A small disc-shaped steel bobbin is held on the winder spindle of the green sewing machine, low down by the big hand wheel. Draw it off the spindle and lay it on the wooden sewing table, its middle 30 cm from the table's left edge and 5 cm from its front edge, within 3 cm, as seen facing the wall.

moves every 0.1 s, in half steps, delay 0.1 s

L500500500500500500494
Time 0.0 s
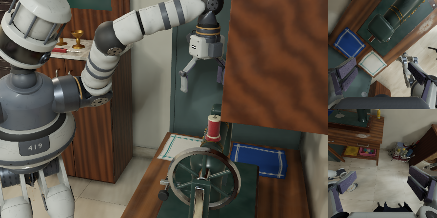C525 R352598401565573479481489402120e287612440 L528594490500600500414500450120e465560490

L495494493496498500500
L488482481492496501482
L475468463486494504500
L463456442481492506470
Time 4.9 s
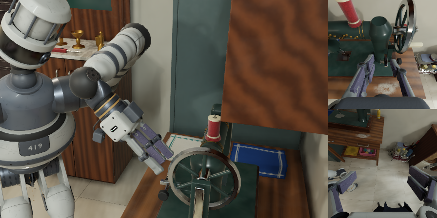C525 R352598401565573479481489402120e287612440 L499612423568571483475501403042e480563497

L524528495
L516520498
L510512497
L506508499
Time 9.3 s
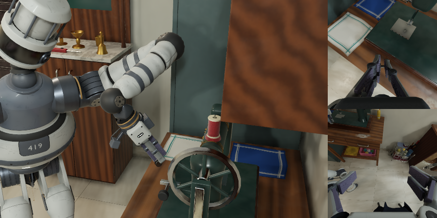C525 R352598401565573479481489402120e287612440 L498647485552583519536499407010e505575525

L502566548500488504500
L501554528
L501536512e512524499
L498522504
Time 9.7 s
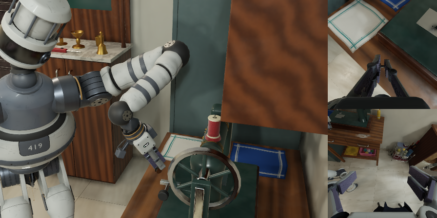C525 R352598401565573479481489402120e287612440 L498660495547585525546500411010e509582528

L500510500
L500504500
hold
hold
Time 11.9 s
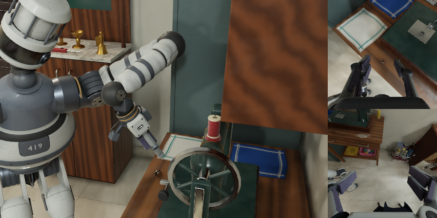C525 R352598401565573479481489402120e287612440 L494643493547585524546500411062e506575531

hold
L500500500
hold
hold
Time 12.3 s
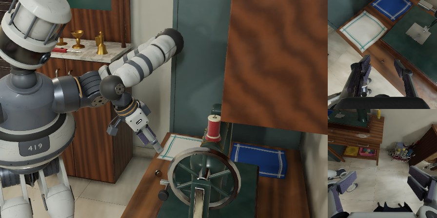C525 R352598401565573479481489402120e287612440 L493640493547585524546500411062e505573532

hold
hold
hold
hold
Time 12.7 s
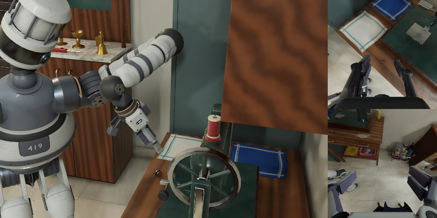C525 R352598401565573479481489402120e287612440 L493640493547585524546500411062e505573531

hold
hold
hold
hold
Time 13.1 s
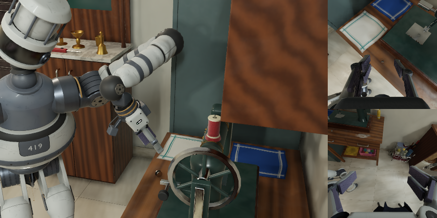C525 R352598401565573479481489402120e287612440 L493640493547585524546500411062e505573531

done
